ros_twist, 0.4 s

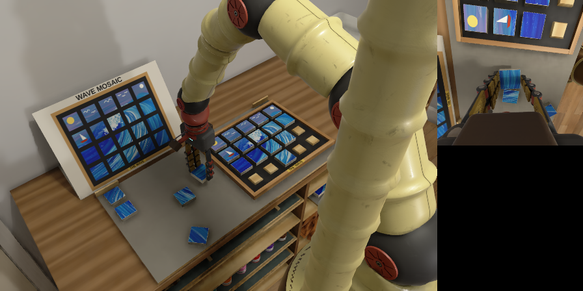R 593 174 80, 1 0 -100, -89 -46 -1, 50. Base. Camera -160 341 940, 68 -20 -70, -33 -94 -5

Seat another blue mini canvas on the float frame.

twist: {linear: {x: 0.056, y: -0.243, z: 0.031}, angular: {x: 0.00, y: 0.01, z: 0.88}}
gripper: {position: 0.046}
cmd_vel: {linear: {x: 0.000, y: 0.000}, angular: {z: 0.000}}
